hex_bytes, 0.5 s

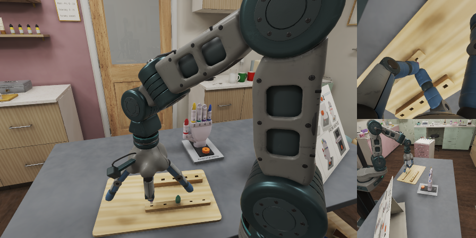R -76 393 383, 0 100 0, -14 0 99, 0, tips 0 -7 157, 107 0 151, 0 9 157, -108 0 151. Base. Camera 1322, 0 41 91, 100 0 0

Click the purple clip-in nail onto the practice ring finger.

7728BC44E7F98077B3FFF8008008007AE80082980080080083A800819800800800
